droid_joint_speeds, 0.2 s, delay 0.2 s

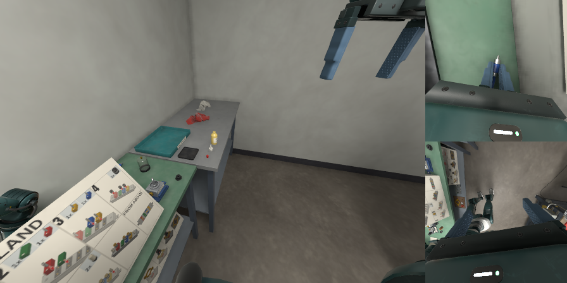R joints -11 139 39 86 -41 108 -154, 365 -313 1400, 0 0 -100, 0 -100 0, 110. L joints 77 60 -119 55 -97 73 143, 385 624 866, -33 38 -86, 66 75 8, 14. Torso joints 489. Base. Camera 116 -13 1437, 83 -11 -55, -13 -99 0

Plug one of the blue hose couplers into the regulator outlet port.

[0.03, -0.03, -0.01, 0.02, -0.01, 0.01, 0.00, 0.00, 0.14, 0.10, 0.00, 0.18, -0.05, 0.15, 0.04, 1.00, 0.000, 0.000, 0.000, 0.00]
